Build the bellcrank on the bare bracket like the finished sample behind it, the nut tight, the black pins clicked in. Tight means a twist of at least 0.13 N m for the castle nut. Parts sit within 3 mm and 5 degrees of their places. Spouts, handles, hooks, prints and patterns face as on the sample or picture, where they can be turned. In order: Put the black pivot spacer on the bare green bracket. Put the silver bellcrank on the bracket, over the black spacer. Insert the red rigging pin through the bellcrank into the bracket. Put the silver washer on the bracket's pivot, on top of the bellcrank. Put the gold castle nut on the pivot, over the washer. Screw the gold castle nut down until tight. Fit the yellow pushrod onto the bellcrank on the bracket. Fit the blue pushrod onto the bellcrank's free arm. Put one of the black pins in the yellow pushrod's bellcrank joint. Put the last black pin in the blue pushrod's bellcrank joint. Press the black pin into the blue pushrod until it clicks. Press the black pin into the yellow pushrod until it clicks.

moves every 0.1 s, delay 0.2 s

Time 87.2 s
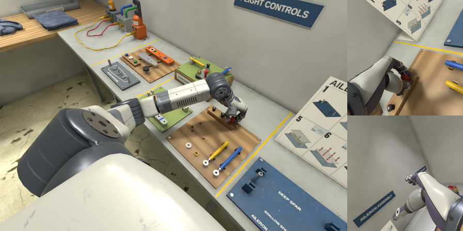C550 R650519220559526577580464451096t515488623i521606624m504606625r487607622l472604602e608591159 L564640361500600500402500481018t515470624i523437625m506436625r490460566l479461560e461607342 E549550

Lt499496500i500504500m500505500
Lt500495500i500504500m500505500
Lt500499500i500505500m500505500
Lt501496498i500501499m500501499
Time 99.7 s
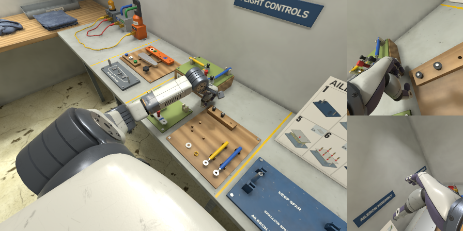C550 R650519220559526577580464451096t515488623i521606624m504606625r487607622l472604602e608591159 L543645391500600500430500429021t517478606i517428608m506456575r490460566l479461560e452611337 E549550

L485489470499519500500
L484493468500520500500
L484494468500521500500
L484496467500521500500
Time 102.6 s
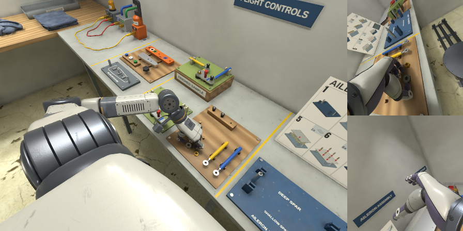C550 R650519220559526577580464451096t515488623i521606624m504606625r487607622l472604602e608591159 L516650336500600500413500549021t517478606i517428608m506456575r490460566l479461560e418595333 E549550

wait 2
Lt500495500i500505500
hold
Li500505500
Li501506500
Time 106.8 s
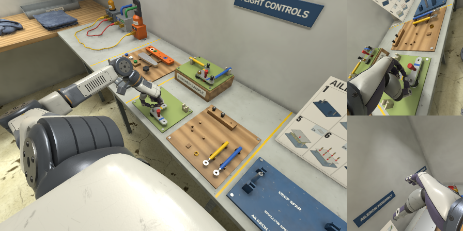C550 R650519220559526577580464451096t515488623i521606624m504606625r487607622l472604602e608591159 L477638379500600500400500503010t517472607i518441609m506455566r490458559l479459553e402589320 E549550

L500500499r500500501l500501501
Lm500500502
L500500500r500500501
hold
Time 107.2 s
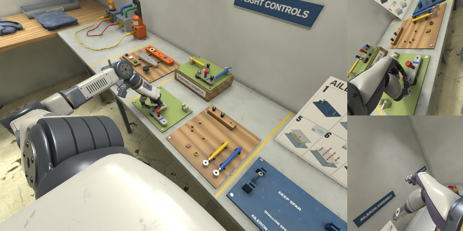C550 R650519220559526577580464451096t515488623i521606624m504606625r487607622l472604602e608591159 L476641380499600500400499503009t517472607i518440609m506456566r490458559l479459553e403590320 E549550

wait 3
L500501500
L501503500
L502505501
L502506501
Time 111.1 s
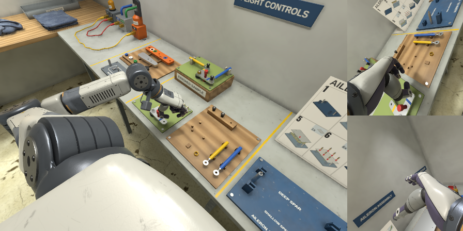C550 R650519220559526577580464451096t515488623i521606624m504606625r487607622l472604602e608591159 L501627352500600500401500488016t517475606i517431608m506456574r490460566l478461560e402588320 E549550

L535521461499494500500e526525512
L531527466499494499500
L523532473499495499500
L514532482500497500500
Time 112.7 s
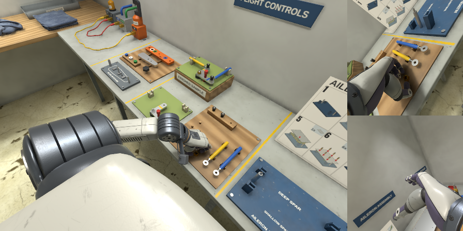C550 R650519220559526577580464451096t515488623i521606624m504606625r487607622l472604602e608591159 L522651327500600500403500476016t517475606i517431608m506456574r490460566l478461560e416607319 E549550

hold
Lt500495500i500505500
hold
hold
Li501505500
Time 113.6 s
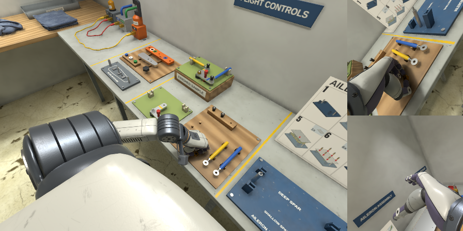C550 R650519220559526577580464451096t515488623i521606624m504606625r487607622l472604602e608591159 L522652327500600500403500476007t517470606i518439608m506456574r490460566l478461560e416607319 E549550

Lt501495499i501502499m500500499r500500499l501500499
Lt501492498i501504497m500500497r500500497l501500497
Lt500493497i501505497
Lt500493498i501507497m500500497r500500497
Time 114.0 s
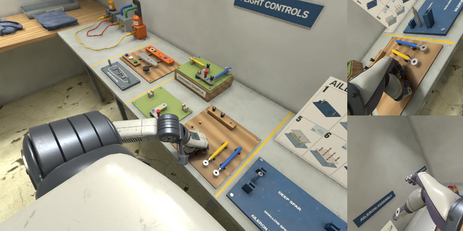C550 R650519220559526577580464451096t515488623i521606624m504606625r487607622l472604602e608591159 L522652327500600500403500476006t518470606i519441608m506456573r490460565l479461559e416607319 E549550

Lm500500497r500500497l501499497
Lm500500497
Lt500494497m500500497r500500497
L500500500m500500497r500500497l500500498
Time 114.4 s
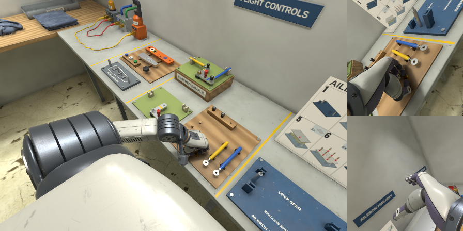C550 R650519220559526577580464451096t515488623i521606624m504606625r487607622l472604602e608591159 L522652327500600500403500476005t518468607i519441608m506456569r490460562l479461556e416607319 E549550

L500494500
L500485501i501507496m500500497r500499497l500500498
L498473504
L493466508500501500500
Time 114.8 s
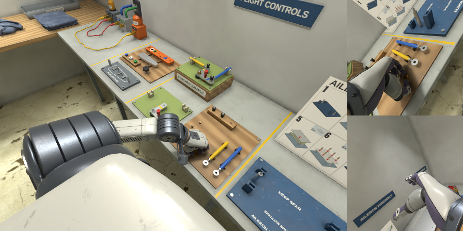C550 R650519220559526577580464451096t515488623i521606624m504606625r487607622l472604602e608591159 L522650327500600500403500476005t518468607i518441609m506456566r490460559l479460553e416607319 E549550

L485462517500502500500m500499498r499499499l500499499
L477464525500503500500e476452518
L471469532499503500500e472452507
L468476535499503500500r500498499l500499499e474466493
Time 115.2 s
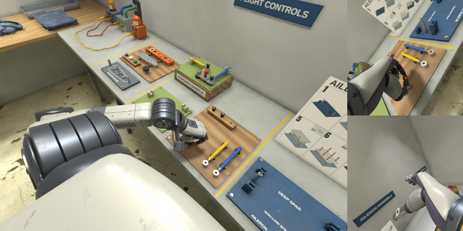C550 R650519220559526577580464451096t515488623i521606624m504606625r487607622l472604602e607591159 L518637332500600500403500478005t518468607i518441609m507456563r490459557l479460552e413598325 E549550

L466482539500503500500
L465487541
L464493542500502500500
L464497542500503500500
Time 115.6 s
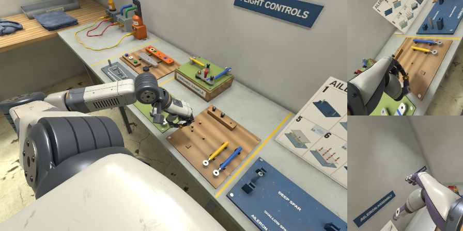C550 R650520220559526577580464451096t515488623i521606624m504606625r487607622l472604602e608591159 L507628344500600500402500482005t518468607i518441609m507455563r490457556l478459551e403584324 E549550

L464502541500503500500
L464506541501503501500
L464512541501503501500
L467516538500503500500
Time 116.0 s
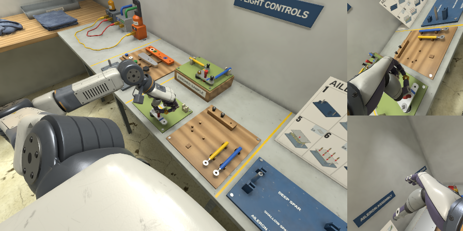C550 R650520220559526577580464451096t515488623i521606624m504606625r487607622l472604602e608591159 L491627363501600499401501485005t518468607i518441609m507455563r490457556l478458551e399585318 E549550

L472522532500502500500
L479526523500502501500
L488524513e502501503
L496518505e501501502
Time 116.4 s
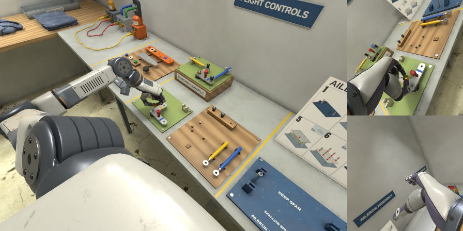C550 R650519220559526577580464451096t515488623i521606624m504606625r487607622l472604602e608591159 L478634378501600499401501489005t518468607i518441609m507455563r490457556l478458551e400587317 E549550

L500510501501500500500e500501500
hold
hold
hold
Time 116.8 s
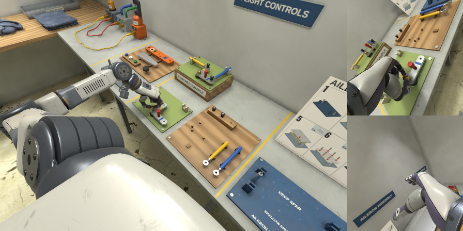C550 R650519220559526577580464451096t515488623i521606624m504606625r487607622l472604602e608591159 L476640380501600500401501490005t518468607i518441609m507455563r490457556l478458551e400587318 E549550

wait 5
L500501500
L500504500
L500506499
L500506499
L500506500
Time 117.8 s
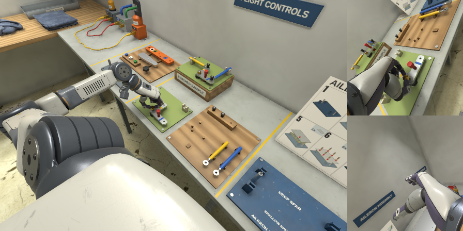C550 R650519220559526577580464451096t515488623i521606624m504606625r487607622l472604602e608591159 L476641380501600500401501490005t518468607i518441609m507455563r490457556l478458551e400587318 E549550

L500506500
L500506500
hold
L500500500
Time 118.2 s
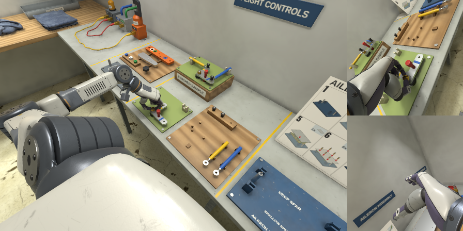C550 R650519220559526577580464451096t515488623i521606624m504606625r487607622l472604602e608591159 L476643380501600500401501490005t518468607i518441609m507455563r490457556l478458551e401588318 E549550

hold
hold
hold
hold
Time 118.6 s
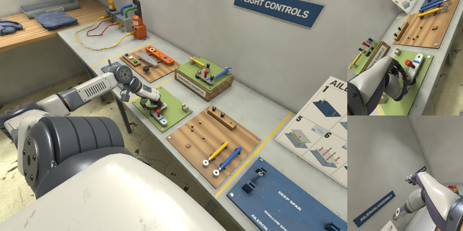C550 R650519220559526577580464451096t515488623i521606624m504606625r487607622l472604602e608591159 L476644380501600500401501490005t518468607i518441608m507455563r490457556l478458551e401588318 E549550

hold
Lt501493497i501506497
L500500499t500499499i500499499m500500502r500500501l500500501
Lt500502500i500495500r500501502l500501502
Lt501503500m500500503r500501503
Lm500500503l501501502
Li499499500r500500502l501500502
Lt501500500
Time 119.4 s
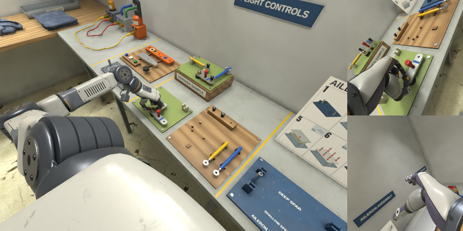C550 R650519220559526577580464451096t515488623i521606624m504606625r487607622l472604602e608591159 L476644380501600500401501490009t518470607i518437608m506455565r490458558l478459552e401588318 E549550

Lt501498500i500502500m500500501r500500502
Lt501495499i501506499m500500501l500500501
Lt500492498i502510498
Lt500491497i502510497m500500501
Lt498492497
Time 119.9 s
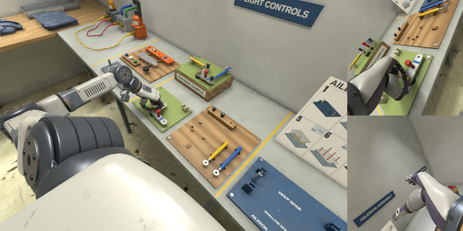C550 R650519220559526577580464451096t515488623i521606624m504606625r487607622l472604602e608591159 L476644380501600500401501490009t519470607i518437608m506455567r490458560l478459554e401588318 E549550

Lt497492497m500500501
Li502508496
Lt497491497r500500501l501500501
Lt497491497i503509496
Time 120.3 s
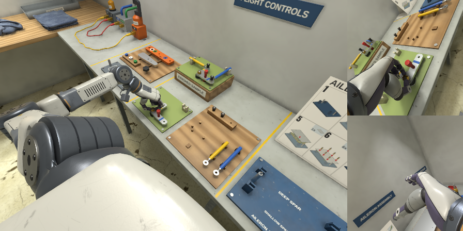C550 R650519220559526577580464451096t515488623i521606624m504606625r487607622l472604602e608591159 L476644380501600500401501490005t518468607i519440609m506455568r490458561l478459555e401588318 E549550

Lt497490497
Lt497490497i501510496m500500501
Lt498489496i500510496
hold
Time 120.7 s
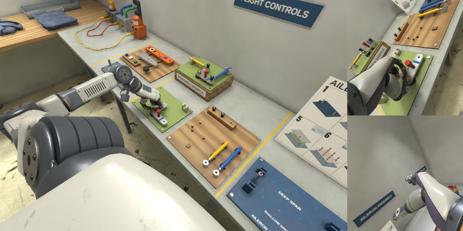C550 R650519220559526577580464451096t515488623i521606624m504606625r487607622l472604602e608591159 L476644380501600500401501490004t514467607i523441609m506455569r490458562l479459556e401588318 E549550

Lt497499499i503500499
Lt496502499i503497500
Lt498503500i502496500
Lt503503500i498495500
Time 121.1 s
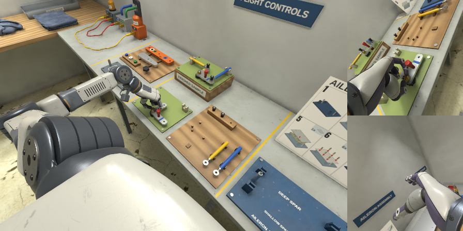C550 R650519220559526577580464451096t515488623i521606624m504606625r487607622l472604602e608591159 L476644380501600500401501490001t508465607i527444608m506455570r490458562l479459556e401588318 E549550

Lt509503500i493495500
Lt512503500i490496500
Lt510501500
Lt505498499i496503499
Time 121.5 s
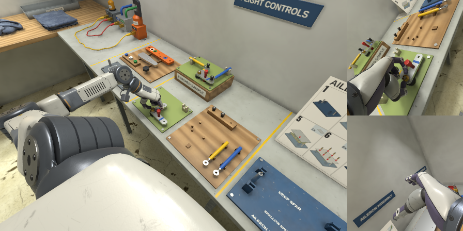C550 R650519220559526577580464451096t515488623i521606624m504606625r487607622l472604602e608591159 L476644380501600500401501490007t510469607i526438608m506455570r490458562l479459556e401588318 E549550

Lt502493498i500508498
Lt500491497i501511497
Lt498491497
hold
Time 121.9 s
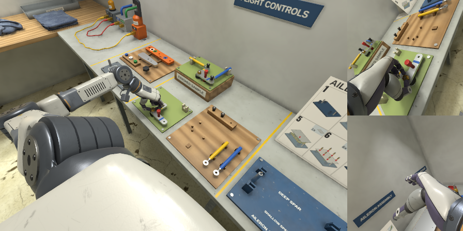C550 R650519220559526577580464451096t515488623i521606624m504606625r487607622l472604602e608591159 L476644380501600500401501490007t519469607i518439608m506455570r490458562l479459556e401588318 E549550

Lt498491496i502509496
Lt499491496i503508496
L500501501t498490496i503508496
Lt498490496i503509496
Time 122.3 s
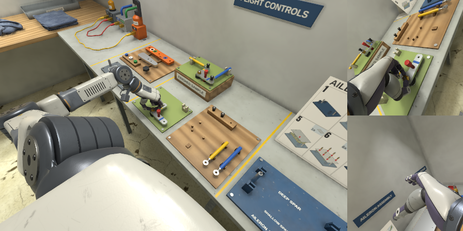C550 R650519220559526577580464451096t515488623i521606624m504606625r487607622l472604602e608591159 L476644380501600500401501490006t516468608i518441608m506455570r490458562l479459556e401588318 E549550

Lt498489497
Lt499489497i501510497
Lt500489496
Lt497498499i503501500
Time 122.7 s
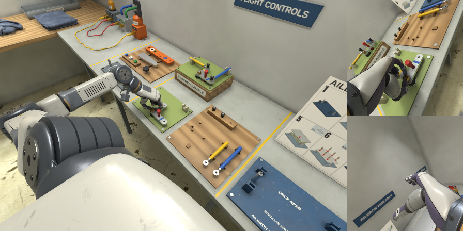C550 R650519220559526577580464451096t515488623i521606624m504606625r487607622l472604602e608591159 L476644380501600500401501490004t512467607i524442608m506455570r490458562l479459556e401588318 E549550

Lt496501499i503498499
Li503496499
Lt500503500i500495500
Lt506503500i495495501
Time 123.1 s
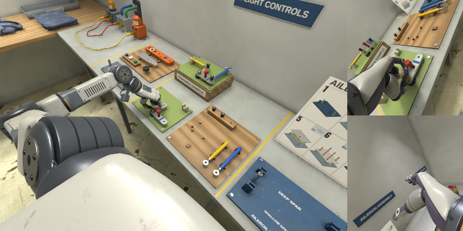C550 R650519220559526577580464451096t515488623i521606624m504606625r487607622l472604602e608591159 L476644380501600500401501490002t508466607i527443608m506455570r490458562l479459556e401588318 E549550

Lt511504500i490496501
Lt511503500i490497500
Lt507499499i494501499
Lt503495498i499506498
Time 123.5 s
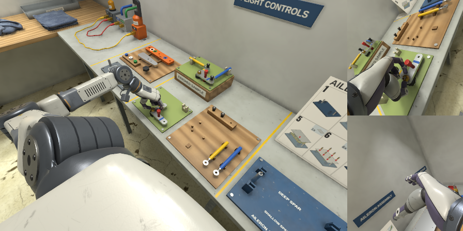C550 R650519220559526577580464451096t515488623i521606624m504606625r487607622l472604602e608591159 L476644380501600500401501490008t512469607i524437609m506455570r490458562l479459556e401588318 E549550

Lt501491497i501510497
Lt499491498i502510497
Lt498491497
hold
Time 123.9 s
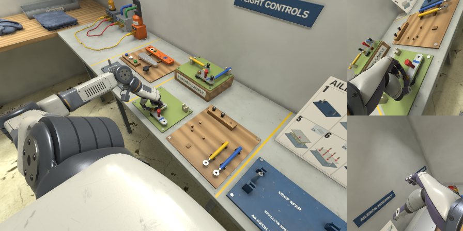C550 R650519220559526577580464451096t515488623i521606624m504606625r487607622l472604602e608591159 L476644380501600500401501490007t519469607i518439608m506455570r490458562l479459556e401588318 E549550

Lt498490496i502509496
Lt498490496i502509496
Lt498489496i503509496
Lt498489496i502509496
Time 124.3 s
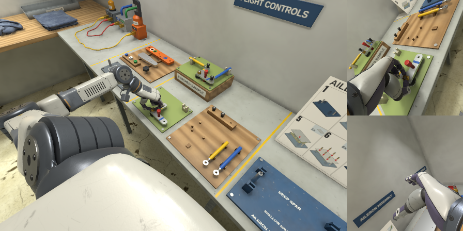C550 R650519220559526577580464451096t515488623i521606624m504606625r487607622l472604602e608591159 L476644380501600500401501490006t516469607i519440609m506455570r490458562l479459556e401588318 E549550

Li501509496
Lt500489496
Lt497498500i502502500
Lt496500500i503499500
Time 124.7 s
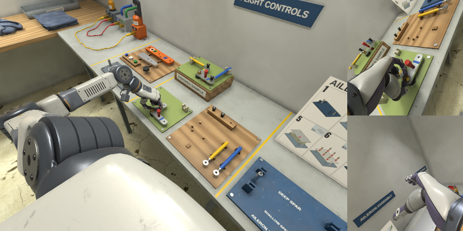C550 R650519220559526577580464451096t515488623i521606624m504606625r487607622l472604602e608591159 L476644380501600500401501490003t511467607i524442608m506455570r490458562l479459556e401588318 E549550

Lt496502500i504497500
Lt499502499i502496500
Lt504503499i497495500
Lt510503500i492495500
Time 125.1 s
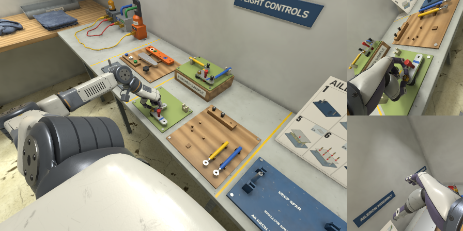C550 R650519220559526577580464451096t515488623i521606624m504606625r487607622l472604602e608591159 L476644380501600500401501490003t506466607i528442608m506455570r490458562l479459556e401588318 E549550

Lt512503500i490497500
Lt509501500i493500500
Lt505497499i497505499
Lt501493498i500509498
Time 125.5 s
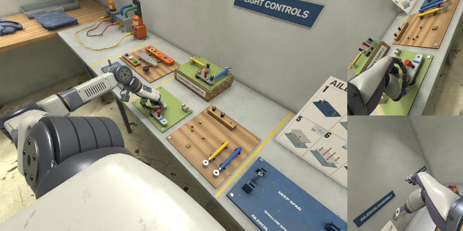C550 R650519220559526577580464451096t515488623i521606624m504606625r487607622l472604602e608591159 L476644380501600500401501490009t515470607i521436609m506455570r490458562l479459556e401588318 E549550

Lt500490497i501510497
Lt498491497i501509497
hold
Lt497491496i502509495
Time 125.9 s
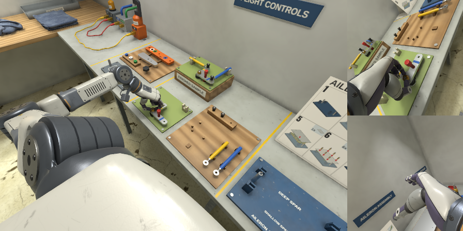C550 R650519220559526577580464451096t515488623i521606624m504606625r487607622l472604602e608591159 L476644380501600500401501490007t519469607i518440609m506455570r490458562l479459556e401588318 E549550

Lt497490496i503509495
Lt497490496i504510495
Lt497489496
Lt498489496i502510496
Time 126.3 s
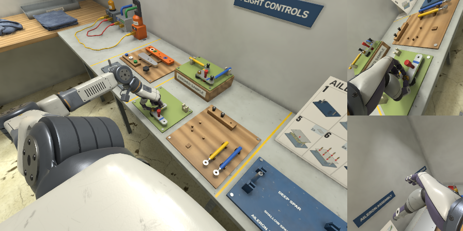C550 R650519220559526577580464451096t515488623i521606624m504606625r487607622l472604602e608591159 L476644380501600500401501490006t516469607i519440609m506455570r490458562l479459556e401588318 E549550

L500501501t499489497
Li499509496
Lt498499500i503500500
Lt497502500i504497500
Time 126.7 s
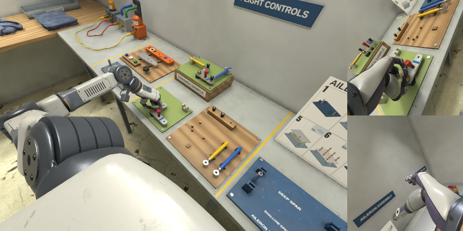C550 R650519220559526577580464451096t515488623i521606624m504606625r487607622l472604602e608591159 L476644380501600500401501490002t509466607i525443609m506455570r490458562l479459556e401588318 E549550

Lt497502499
Lt501503499i499495500
Lt507503500i493495500
Lt511503500i489496500
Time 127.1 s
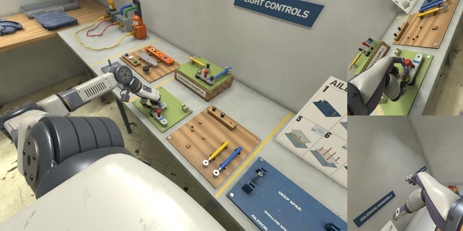C550 R650519220559526577580464451096t515488623i521606624m504606625r487607622l472604602e608591159 L476644380501600500401501490004t506467607i529441609m506455570r490458562l479459556e401588318 E549550

Lt511502500
Lt506499499i495502499
Lt503494498i500507498
Lt500491497i501511497
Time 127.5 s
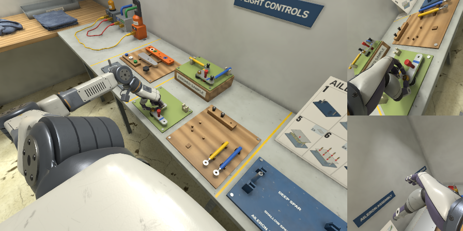C550 R650519220559526577580464451096t515488623i521606624m504606625r487607622l472604602e608591159 L476644380501600500401501490010t518470607i519436608m506455570r490458562l479459556e401588318 E549550

Lt499491497
Lt498491497i501509497
Li502509496
Lt498490496
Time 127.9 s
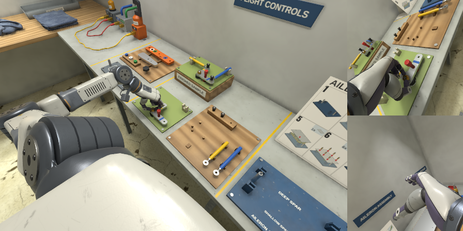C550 R650519220559526577580464451096t515488623i521606624m504606625r487607622l472604602e608591159 L476644380501600500401501490007t518469607i518440609m506455570r490458562l479459556e401588318 E549550

Lt497490496i503509496
Lt497489496i504510496
Lt497489496
Lt499489497i502510496
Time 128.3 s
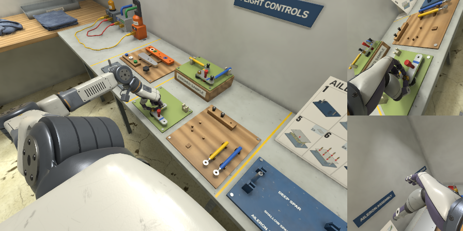C550 R650519220559526577580464451096t515488623i521606624m504606625r487607622l472604602e608591159 L476644380501600500401501490006t514468607i520440609m506455570r490458562l479459556e401588318 E549550

Lt500489497
Lt498498500i502501500
Lt497501499i503498499
Lt497502499i503496500
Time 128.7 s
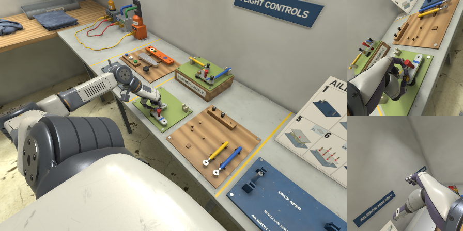C550 R650519220559526577580464451096t515488623i521606624m504606625r487607622l472604602e608591159 L476644380501600500401501490001t509465608i527444609m506455570r490458562l479459556e401588318 E549550

Lt500503499i501495500
Lt505503500i495495500
Lt510503500i490495500
Lt511503500i490497500
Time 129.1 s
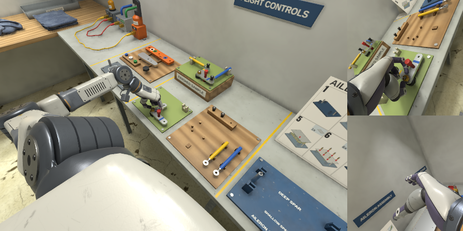C550 R650519220559526577580464451096t515488623i521606624m504606625r487607622l472604602e608591159 L476644380501600500401501490004t506467607i529440608m506455570r490458562l479459556e401588318 E549550

Lt508500500i494501500
Lt504496499i498506499
Lt501492498i501510498
Lt500490497i501510497
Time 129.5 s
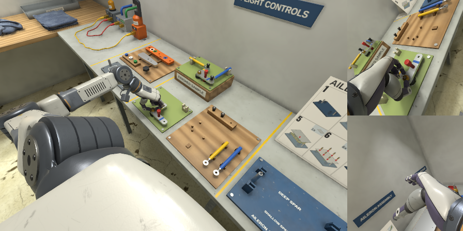C550 R650519220559526577580464451096t515488623i521606624m504606625r487607622l472604602e608591159 L476644380501600500401501490010t518470607i518436608m506455570r490458562l479459556e401588318 E549550

Lt498491497
Li502509496
Lt497490496
Li503509496
Lt497490496i503510496
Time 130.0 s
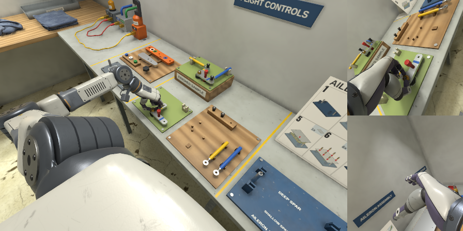C550 R650519220559526577580464451096t515488623i521606624m504606625r487607622l472604602e608591159 L476644380501600500401501490006t518469608i518440609m506455570r490458562l479459556e401588318 E549550

Lt498489496
Lt499489496i502510496
hold
Lt501489496
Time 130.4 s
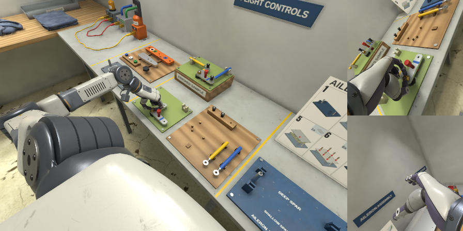C550 R650519220559526577580464451096t515488623i521606624m504606625r487607622l472604602e608591159 L476644380501600500401501490005t513468607i522441609m506455570r490458562l479459556e401588318 E549550

Lt497499499i503499499
Lt495502499i503497499
Lt497503500i502496500
Lt503503500i498495501
